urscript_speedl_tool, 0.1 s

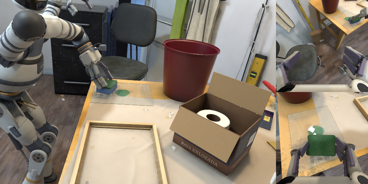R -101 408 908, 58 80 -17, -27 -1 -96, 80. L -290 195 1363, 64 73 -25, -50 14 -86, 120. Camera 465, 4 44 90, 100 -9 0

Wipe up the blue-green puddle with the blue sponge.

speedl(in_tool([-0.007, -0.048, -0.004, 0.00, 0.00, 0.00]), a=5) # right
rq_move(95) # right
speedl(in_tool([0.000, 0.000, 0.000, 0.00, 0.00, 0.00]), a=5) # left
rq_move(0) # left
